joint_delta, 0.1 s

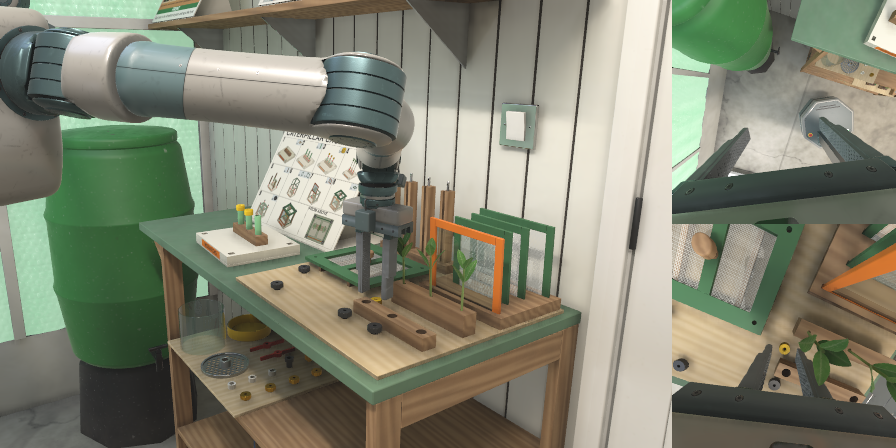R joints 72 83 -92 110 -99 72 -142, 450 -536 43, 0 0 -100, -18 -98 0, 44. L joints 110 78 -83 128 -70 108 -127, 397 418 339, 0 0 -100, 0 -100 0, 128. Torso joints 783. Base. Camera -484 -1012 456, 83 50 -26, 52 -86 0

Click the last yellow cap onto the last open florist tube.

R481493491490488474502500 B500500500
